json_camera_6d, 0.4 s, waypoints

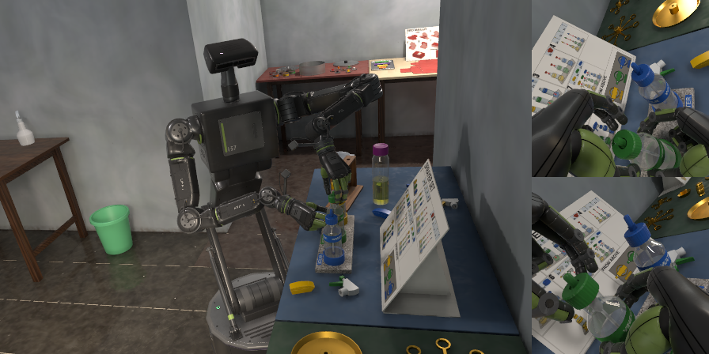R 220 129 1439, 96 17 21, 13 39 -91, 47, tips 15 13 124, 24 76 126, 6 76 125, -10 43 56, -22 42 51. L 217 59 1411, 11 90 42, -40 -34 85, 51, tips 14 -14 124, 24 -79 126, 6 -80 125, -10 -40 63, -22 -39 58. Base. Camera 1642, -11 -90 -41
{"right": {"position": [0.220, 0.129, 1.439], "rotation": [0.232, -0.906, -0.353, 0.131, 0.389, -0.912], "gripper": 0.047, "thumb": [0.015, 0.013, 0.124], "index": [0.024, 0.076, 0.126], "middle": [0.006, 0.076, 0.125], "ring": [-0.010, 0.043, 0.056], "little": [-0.022, 0.042, 0.051]}, "left": {"position": [0.217, 0.059, 1.411], "rotation": [-0.907, 0.266, -0.326, -0.405, -0.342, 0.848], "gripper": 0.051, "thumb": [0.014, -0.014, 0.124], "index": [0.024, -0.079, 0.126], "middle": [0.006, -0.080, 0.125], "ring": [-0.010, -0.040, 0.063], "little": [-0.022, -0.039, 0.058]}, "base": [0.000, 0.000, 0.000]}

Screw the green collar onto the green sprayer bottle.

{"right": {"position": [0.220, 0.129, 1.439], "rotation": [0.231, -0.907, -0.353, 0.131, 0.389, -0.912], "gripper": 0.032, "thumb": [0.016, 0.038, 0.120], "index": [0.022, 0.064, 0.123], "middle": [0.006, 0.064, 0.123], "ring": [-0.010, 0.043, 0.056], "little": [-0.021, 0.041, 0.051]}, "left": {"position": [0.217, 0.059, 1.411], "rotation": [-0.644, 0.376, -0.666, -0.757, -0.190, 0.625], "gripper": 0.051, "thumb": [0.014, -0.014, 0.124], "index": [0.024, -0.079, 0.126], "middle": [0.006, -0.080, 0.125], "ring": [-0.010, -0.040, 0.066], "little": [-0.022, -0.039, 0.060]}, "base": [0.000, 0.000, 0.000]}
